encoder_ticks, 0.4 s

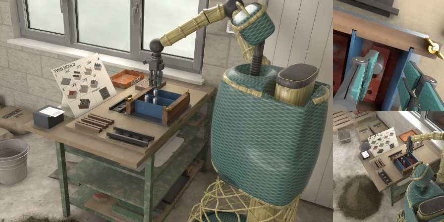R joints 139 26 31 103 -48 -57 29, 743 -186 902, 0 0 -100, 20 -98 0, 44. Torso joints 486. Base. Camera -481 1338 1654, 54 -72 -43, -79 -61 5
3627,2347,2396,3219,1505,1394,2377,44,486,0,0,2048

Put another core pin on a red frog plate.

3581,2377,2395,3095,1506,1335,2275,44,488,0,0,2048
